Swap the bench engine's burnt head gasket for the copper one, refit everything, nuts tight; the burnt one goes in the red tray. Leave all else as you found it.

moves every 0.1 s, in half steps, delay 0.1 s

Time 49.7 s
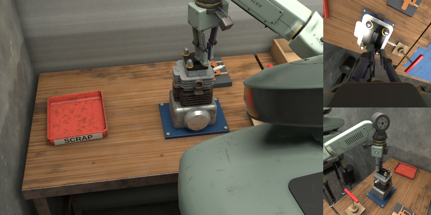C541 R526650471501600500587499550014e591631425

R498500502502508502500
R502500500500530502500
R502500498500554500500e503478484
R500500498500582500500
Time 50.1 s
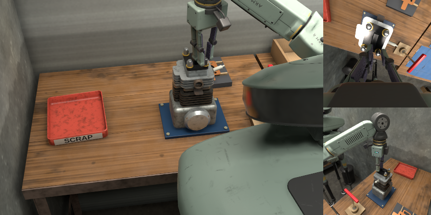C541 R526650471500600500591500542021e591631424

R500500498500602500500
R500500498500610502500
R498500498500610502500
R498500498500612500500e499480485
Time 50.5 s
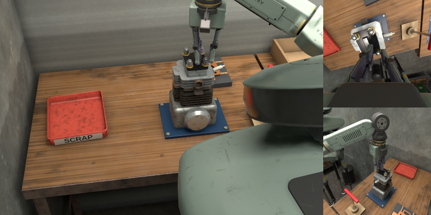C541 R526650471500600500596500473021e592624419

R498500500500614500500e498496498
R500500502500612500500e500498498
R500500500500614500500e502502500
R500500500500612500500e503508505
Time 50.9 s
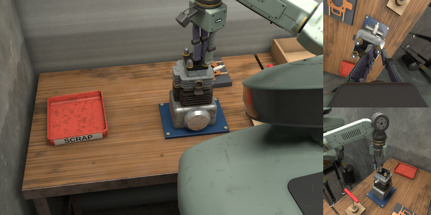C541 R526650471500600500545500411021e592621417

R500500500500612500500e502504500
R500500500500614502500e502504502
R500500500500614500500e500500498
R500500500500614500500e500500500
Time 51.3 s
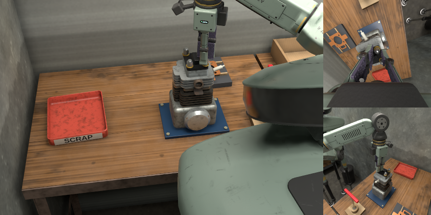C541 R526650471500600500465500406021e592622418

R500500500500612500500e500502500
R500500500500614500500e500498498
R500500500500614500500e500500500
R500498500500614500500e500498500
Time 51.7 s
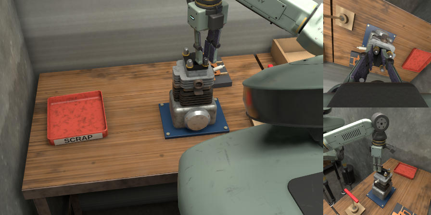C541 R526651471500600500407500463021e592622418

R500500500500614500500e502502500
R500500500500614500500e502502500
R498500500500614500500e500498498
R498500500500614500500e500502500
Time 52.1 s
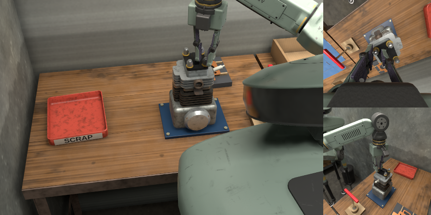C541 R526650471500600500411500545021e592622418

R498500500500612500500e500502500
R498500502500606500500e500502502
R498500502500596500488
R500500500500560500500
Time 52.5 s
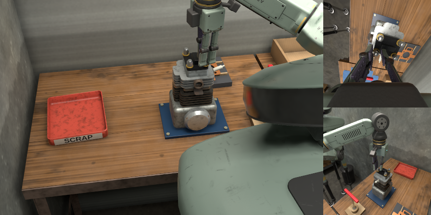C541 R525650471500600500471500596021e592622418

hold
R500500500500482500500
R500500500500448500500e502524517
R500500500500418500500
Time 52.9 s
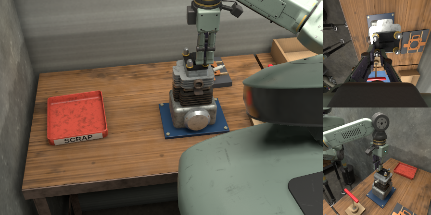C541 R525650470500600500492500600014e592620417

R500500500500398500495
R500500502502388500500
R500500502502384502500
R499500504500384502500e498530518
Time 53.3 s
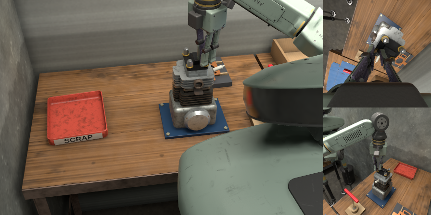C541 R526650470501600500431501573014e592627422

R499500506502386500500e498514508
R499500506502384500500e500504502
R497500505502384502500e502500500
R497500505502384502500e502500500
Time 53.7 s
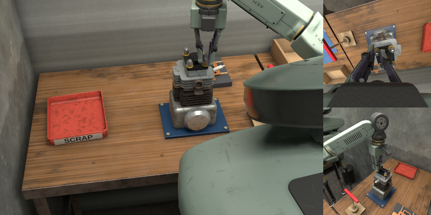C541 R527650470501600500400501498014e592631424

R497500505502384502500e500500500
R495500505502384500500e500502500
R495500505502384500500e500500500
R495500503500382502500e500500500
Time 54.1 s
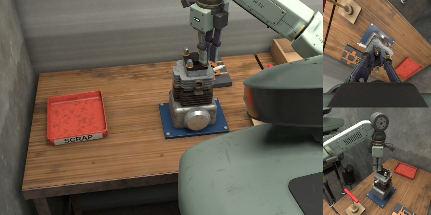C541 R527650470501600500434500425014e592631424

R495500503500384502500e500502500
R495500503500386502500e498502502
R495500503500384500500e498500502
R495500503502386500500e500500502
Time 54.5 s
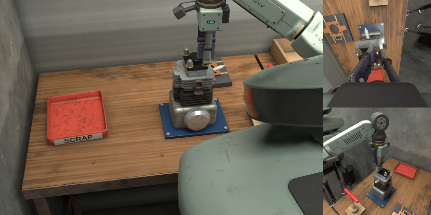C541 R527650470500600500513500401014e592631424

R495500505502384502500e500500502
R495500505500382502500e498500502
R493500505500384500500e496500501
R493500505502386500500e498500502
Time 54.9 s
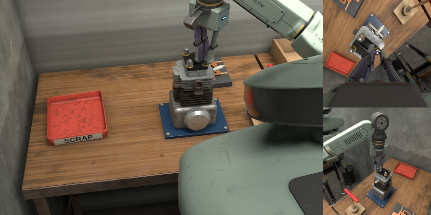C541 R527650471500600500582500443014e592631424

R493500503502386502500e498500502
R493500503502384502500e498500502
R493500503500392500500e498500502
R493500503500432500500
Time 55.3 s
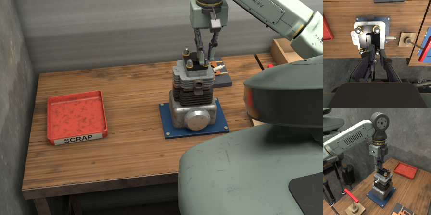C541 R526650471500600500597500523014e592631424

R493500503502472502500
R493500503502494502500
hold
R493500503502498502510
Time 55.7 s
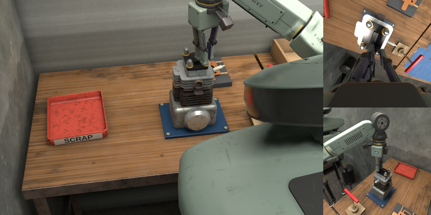C541 R526650471501600500587499550014e591631425

R493500503502502502507
R496502501500508502500
R500500500500530500500
R502500498500554500500
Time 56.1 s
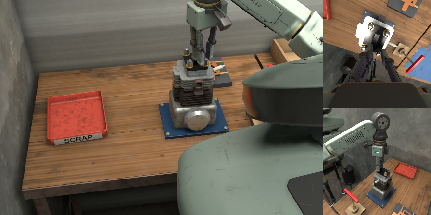C541 R525650471500600500588500548021e591631425

R502500498500582500500e505470477
R500500498500602502500
R500500498500612500500
R498500498500614500500e500474482
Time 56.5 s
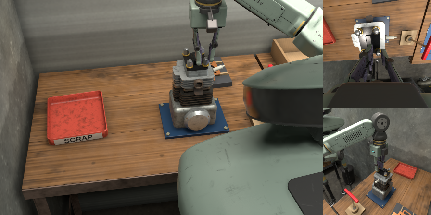C541 R526650471500600500600500495021e592625421

R498500498502614500500e501484488
R498500500502614502500e502500498
R500500500500614502500e500500500
R500500500500612502500e500500500
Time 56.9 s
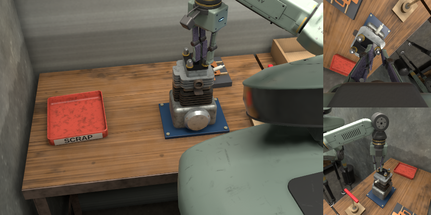C541 R526650471500600501562500422021e592622418

R500500500500612500500e500502502
R500500500500612500500e500498500
R500500500500612500500e500502502
R500500500500612500500e500500498
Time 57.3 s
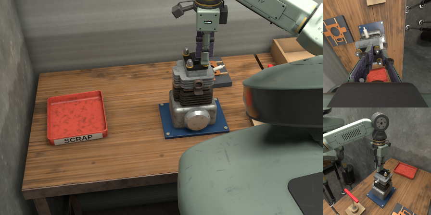C541 R526650471500600500484500401021e592622418

R500500500500614502500e500500500
R500500500500612502500e502502500
R500500500500612500500e500498498
R500500500500614500500e500500502
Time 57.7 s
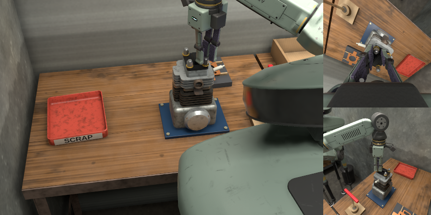C541 R526650471500600500417500445021e592622418

R500500500500612500500e500498500
R500500500500614500500e500500500
R500500500500612500500e500502502
R500500500500614502500e500498498
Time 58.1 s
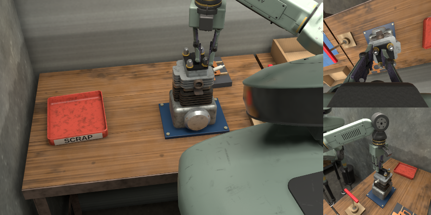C541 R526650471500600500403500525021e592621418

R498500500500612502500e500502500
R498500500500610500500e498500500
R498500500500608500500e497502503
R498500500500594500488
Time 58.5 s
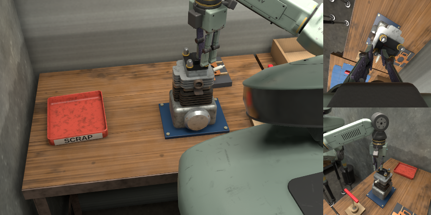C541 R525650471500600500453499588021e592622418

R500500500500560500500
hold
R500500502500482500500
R500500502500448500500
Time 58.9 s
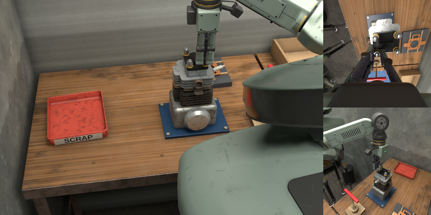C541 R525650470500600501498499600015e592620416

R500500500500418500500e503534525
R500500500500396500500
R500500502500386500500
R500500502500384500500
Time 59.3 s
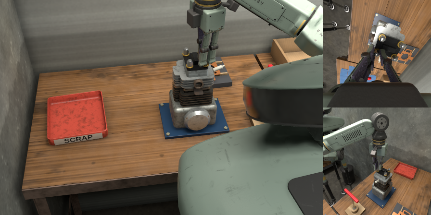C541 R526650470500600500447500585014e592625421

R499500504502384502500e498526518
R499500504502386502500e501512506
R499500506502384500500e500504502
R497500505502386500500e500500500
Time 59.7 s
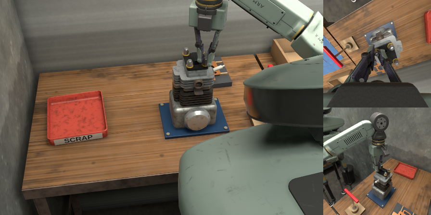C541 R526650469500600499402500518014e592631424

R497500505502386502500e500500500
R497500505502386502500e502502500
R495500505502384502500e500500500
R495500505502382500500e500500500
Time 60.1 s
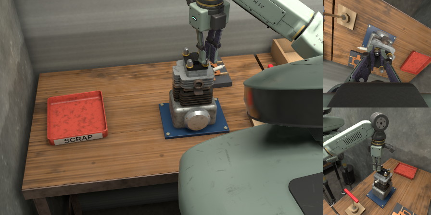C541 R527650470501600500420500440014e592631424

R495500503500382500500e498500502
R495500503500384502500e500500500
R495500503500384502500e500500500
R495500503500386502500e500502502
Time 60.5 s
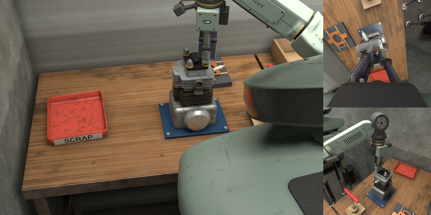C541 R527650470501600500492500400014e592630424

R495500505500384500500e498502502
R493500503502386500500e498500502
R493500503502384502500e498500502
R493500503500382502500e498500502
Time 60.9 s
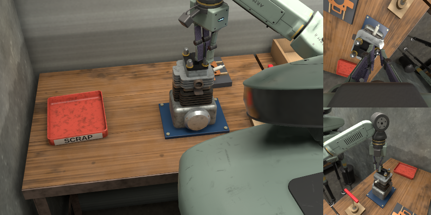C541 R527650471501600500568499426014e592630424

R493500503500386500500e498500502
R493500503502384500500e498500502
R493500503500386502500e497502503
R493500503500392502500e498500502
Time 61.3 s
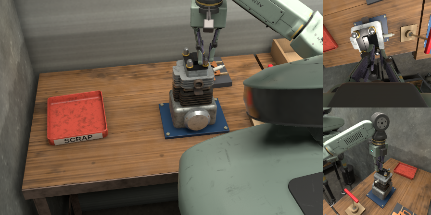C541 R527650471501600500600499502014e592630424

R493500503502430502500
R493500503502472500500
hold
hold
